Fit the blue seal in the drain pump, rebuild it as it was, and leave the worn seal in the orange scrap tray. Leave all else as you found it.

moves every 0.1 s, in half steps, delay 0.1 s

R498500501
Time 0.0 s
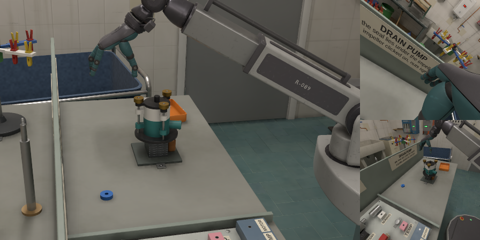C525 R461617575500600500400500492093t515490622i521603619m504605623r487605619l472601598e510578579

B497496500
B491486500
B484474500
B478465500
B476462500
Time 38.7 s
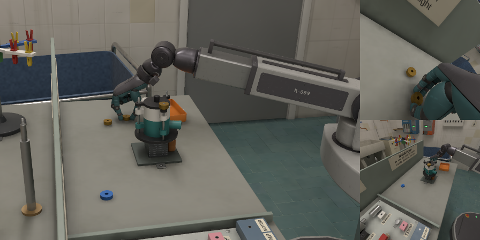C525 R467663605500600500400500510020t515527622i524562622m507563623r492528565l483531557e519617604

Ri500501500m500501500r500500499
Rt500497500i500503500m500503500
Rt500494500i500508501m500510500r500500503l500500503
R498498501t500493500i500509500m500510499r499501506l500500505
Rt500496500i500508500l500499507
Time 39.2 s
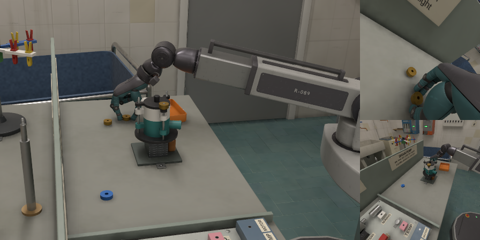C525 R467663605500600500400500510030t515523622i524568623m507570623r492528567l483531558e519617603

Rm500502500l499501508
Rr500502505
Rr500502505l500501504
Rr500501503
Rr500501503l500501502
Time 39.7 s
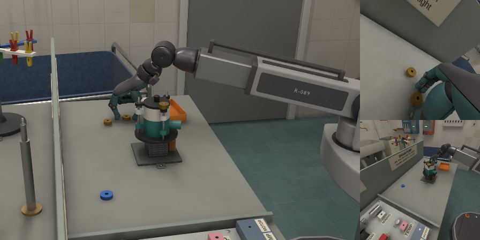C525 R467663605500600500400500510038t515521622i524574623m507574623r492531575l482531567e519616603

R500500500l500501502
Rl500501502
Rl500501503
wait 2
R499484498t500503500i500498500m500496500
R502464495500496500500t500502500i499500500m500498500
R509446479500492500500t501507499i499498500m500496499r500499498l501499499
R517434464500488500500t500502500i500499500m500499500r499500500l501500500
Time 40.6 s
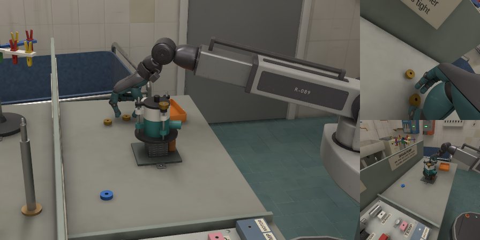C525 R467659604500600500400500509034t515522622i524573623m507571623r492532578l482533571e519613603

R524428448500484500500i500501500m500499500
R530428438500484500500t500504499i500498500m500497499r500500499l501500500
R531430431499484498500t500500501m500499500r500499500l500500501
R531434428499484498500t500502500i500499500m500499500
R533438427499482498500t500506499i500498500m500497500r500499497l501500498
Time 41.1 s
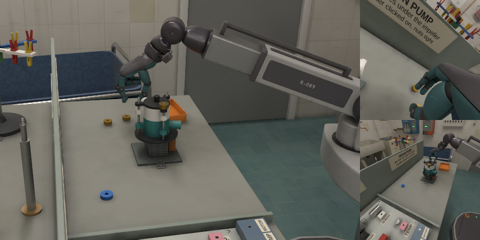C525 R474640590500600500400500495028t515527621i523571623m506569622r491531578l482532570e525598594

R536440423500482500500t500499500i500499500m500501500r500501500l501501501
R535440422498482501500i500499500
R535444422497482499500r500500501
R536448421499484498500l500500501
R537452418499484498500
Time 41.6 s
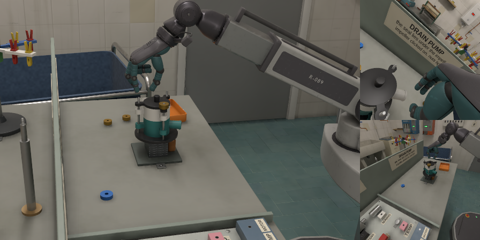C525 R484624569499600500402500479028t515526622i523570623m507570623r491532578l482533571e532584580

R538458415499482498500
R536468416499482498500
R531486428499486498500
R526502443497490499500
R515518465498492501500
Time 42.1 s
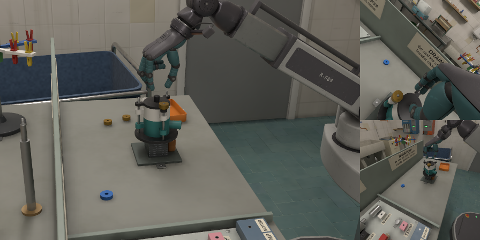C525 R494614547500600501406501465029t515525622i523570623m507570623r491531578l482532571e539576565

R507526483498494501500
R502520495499496498500
hold
hold
hold
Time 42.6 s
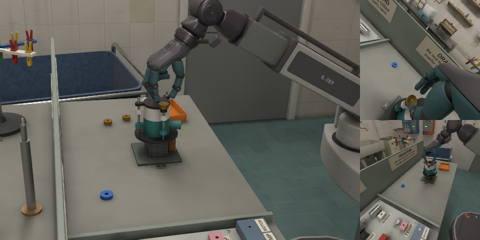C525 R496618542500600500408500460029t515525622i523570623m507570623r491531578l482532571e541580562

hold
hold
R497500504
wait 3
R498522501
R500540504
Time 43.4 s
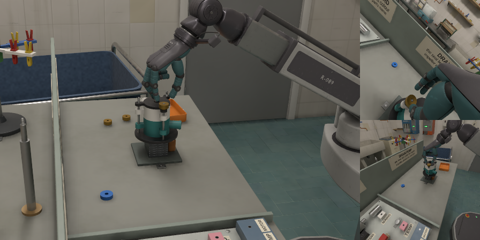C525 R496618542500600500408500460029t515525622i523570623m507570623r491531578l482532571e541580562

R501530527
R505510538
R520500491
R531500435
R506500433500498500500i500494500
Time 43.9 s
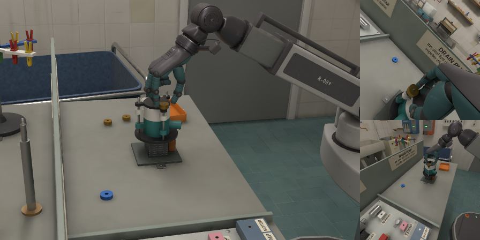C525 R498624544500600500408500461032t515525622i523575623m507570623r491531578l482532571e543585564

R474500469m500495499
R455500529i500499500
R457500576i500501500
R491498571
R525500534t495505499
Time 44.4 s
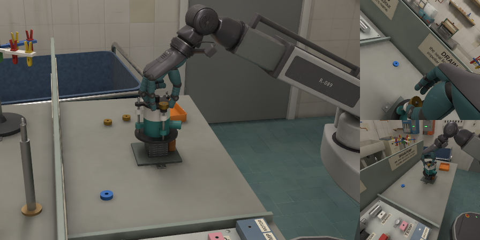C525 R493624543500600500408500460034t519520623i523569623m506570623r491531578l482532571e538584563

R544500472t499502500
R539500426
R507500430i501495499
R475500466
R455500529i500499500
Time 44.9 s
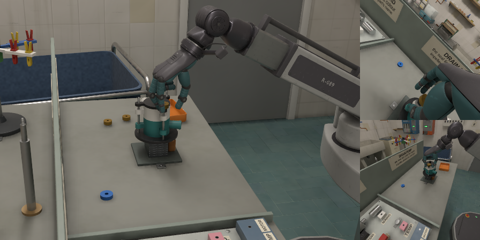C525 R500624537500600500408500460030t515525622i523571623m506571623r491531578l482532571e545585558

R457500576
R491500571
R524500535t495505499
R544500472
R540500428
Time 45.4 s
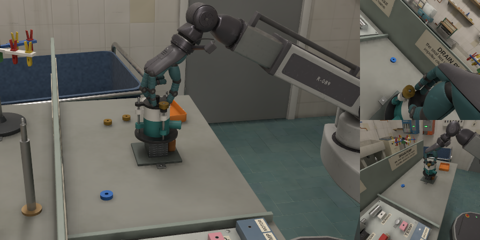C525 R496624547500600500408500460030t515525622i523570623m506570623r491531578l482532571e541584567

R509500429
R475500466
R453500530
R457500576
R491500571t499501500
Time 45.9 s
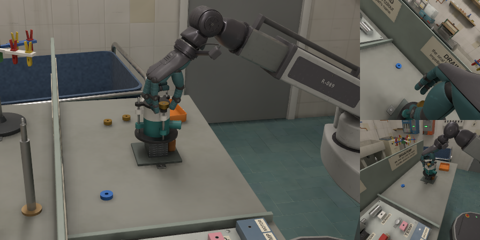C525 R495624538500600500408500460030t516524622i523570623m506570623r491531578l482532571e540584559

R525502534
R544500472
R539500426
R509500429
R475500466
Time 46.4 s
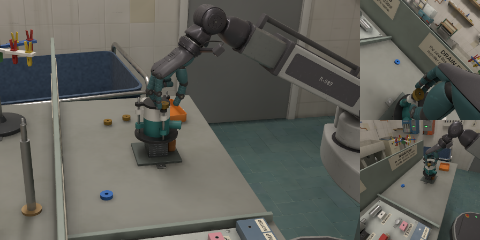C525 R500624540500600500408500460033t515525622i523572623m506574624r491531578l482532571e545585561

R453500530
R457500576
R491500571
R525500534t495506498
R544500472t499502499
